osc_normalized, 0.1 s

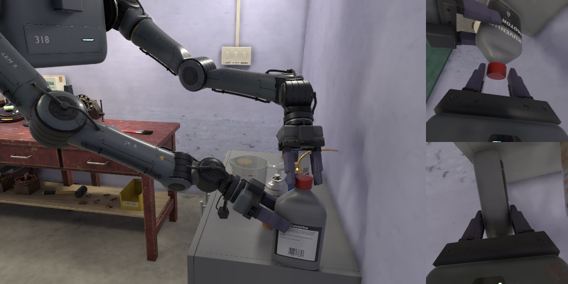R 677 97 114, 88 22 -42, -24 97 0, 56. L 711 105 221, 31 -48 -82, 84 55 0, 51. Base. Camera 849 -547 520, -47 82 -32, 86 50 1

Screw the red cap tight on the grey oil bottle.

[0.000, 0.000, 0.000, 0.000, 0.000, 0.000, 0.04, 0.003, -0.002, -0.002, 0.000, 0.000, 0.150, -0.07, 0.000, 0.000, 0.000]
